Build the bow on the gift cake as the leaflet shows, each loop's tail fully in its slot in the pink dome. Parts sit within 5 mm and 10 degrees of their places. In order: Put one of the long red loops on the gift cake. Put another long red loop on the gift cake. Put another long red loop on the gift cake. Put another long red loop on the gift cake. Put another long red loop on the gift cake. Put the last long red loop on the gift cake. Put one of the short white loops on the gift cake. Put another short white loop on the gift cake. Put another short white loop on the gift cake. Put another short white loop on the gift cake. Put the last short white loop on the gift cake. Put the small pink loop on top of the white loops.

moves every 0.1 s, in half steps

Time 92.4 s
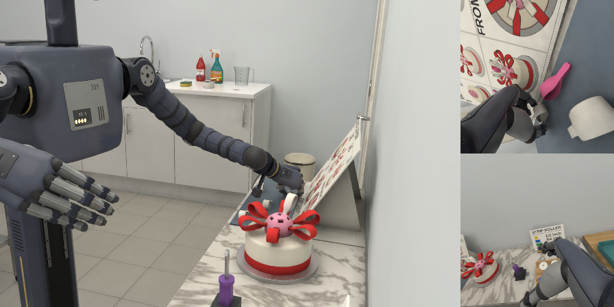C517 R448557387544564563582500443096t515488623i521606624m504606625r487607622l472604602e330529393 L554632575518571568403500525016t515475625i515431626m507456574r490460566l479461559e469590609

Lt500498500i500503500
Lt500494500i500507500
Li500507500
Lt500494500i500508500
Lt500495500i501508500
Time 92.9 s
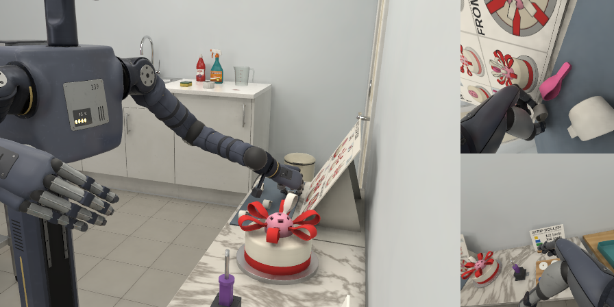C517 R448557387544564563582500443096t515488623i521606624m504606625r487607622l472604602e330529393 L554632575518571568403500525007t515469625i515438626m507456574r490460566l479461559e469590609

Lt500495500i501508500
Lt501498499i501505498
Lt501496498i501505497m500500498r500500498l500500499
Lm500500497r500500497l500500498
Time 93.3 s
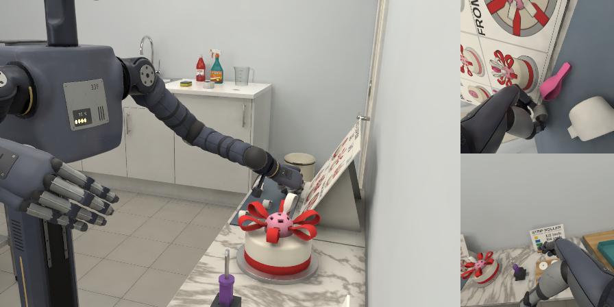C517 R448557387544564563582500443096t515488623i521606624m504606625r487607622l472604602e330529393 L554632575518571568403500525003t515468625i516443626m507456574r490460566l479461559e469590609

L500494500t501493499i501505499
L500486500t500494499m500500497r500500497l500499498
L500474500
L500464500
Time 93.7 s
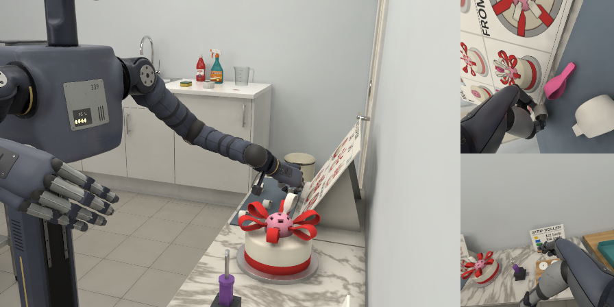C517 R448557387544564563582500443096t515488623i521606624m504606625r487607622l472604602e330529393 L554629575518571568403500525001t515466624i516444626m507456570r491460562l479460557e470590609

L500464500
L500472500
L500484502
L500492500
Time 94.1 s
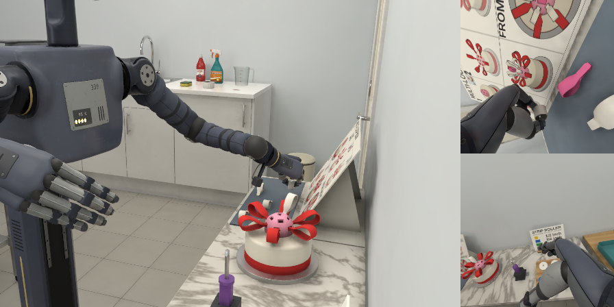C517 R448557387544564563582500443096t515488623i521606624m504606625r487607622l472604602e330529393 L554623575518571568403500525001t515466624i516444626m507456570r491460562l479460556e471588610

L500498500
hold
hold
L498490500500502500500
L497474495498508500500
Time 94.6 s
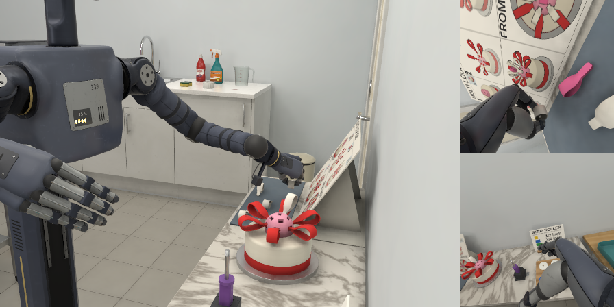C517 R448557387544564563582500443096t515488623i521606624m504606625r487607622l472604602e330529393 L554622575518571568403500526001t515466624i516444626m507456570r491460562l479460556e471587611

L491456486496518501500
L480446473491532504500
L469442456486546505500e491436555
L462442442484556507500
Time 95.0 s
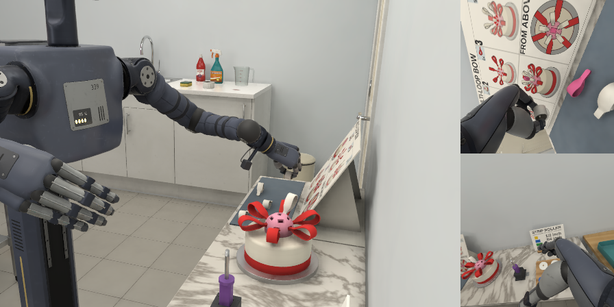C517 R448557387544564563582500443096t515488623i521606624m504606625r487607622l472604602e330529393 L550612569531575558412500547001t515466624i516444626m507456570r491460562l479460556e470579619

L457444430485560511500
L454450425485560513500
L457454422487560513500
L457458420488560516500
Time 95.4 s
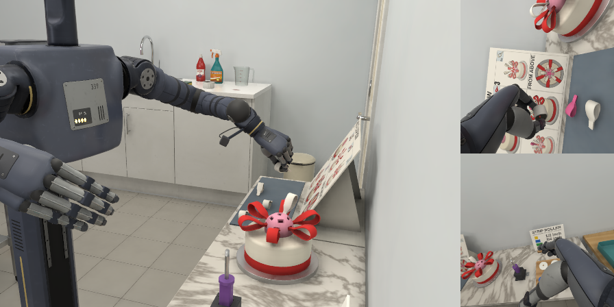C517 R448557387544564563582500443096t515488623i521606624m504606625r487607622l472604602e330529393 L541601552545583533440500580001t515466624i516444626m507456570r491460562l479460556e470563627

L459460420488560518500
L462462419490560518500
L464464418492560519500
L466466416493560519500
